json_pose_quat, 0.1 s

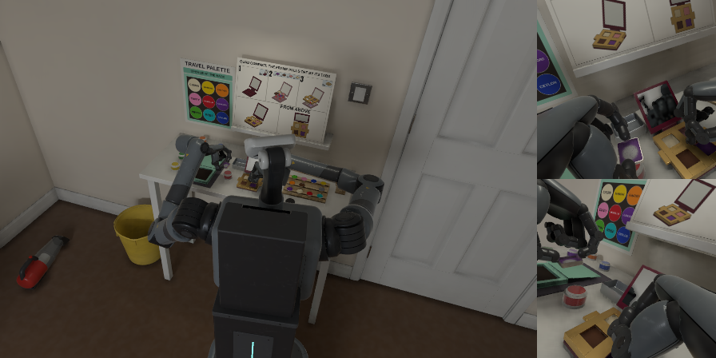R 602 131 28, 20 45 -87, 92 21 32, 0, tips 34 48 87, 23 38 120, 6 44 75, -13 40 67. L 602 249 82, 4 -44 -90, -96 24 -16, 13, tips 17 -25 108, 26 -65 109, 6 -44 69, -13 -41 60. Base. Camera -677 -51 1021, 79 7 -61, 13 -99 6
{"right": {"position": [0.602, 0.131, 0.028], "rotation": [0.056, -0.577, -0.776, -0.248], "gripper": 0.000, "thumb": [0.034, 0.048, 0.087], "index": [0.023, 0.038, 0.120], "middle": [0.006, 0.044, 0.075], "ring": [-0.013, 0.040, 0.067]}, "left": {"position": [0.602, 0.249, 0.082], "rotation": [0.120, 0.584, -0.780, 0.192], "gripper": 0.013, "thumb": [0.017, -0.025, 0.108], "index": [0.026, -0.065, 0.109], "middle": [0.006, -0.044, 0.069], "ring": [-0.013, -0.041, 0.060]}, "base": [0.000, 0.000, 0.000]}

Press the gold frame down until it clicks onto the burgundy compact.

{"right": {"position": [0.602, 0.131, 0.025], "rotation": [0.055, -0.577, -0.776, -0.249], "thumb": [0.026, 0.046, 0.082], "index": [0.023, 0.048, 0.125], "ring": [-0.013, 0.041, 0.066]}, "left": {"gripper": 0.009, "thumb": [0.017, -0.028, 0.107], "index": [0.026, -0.062, 0.108]}}
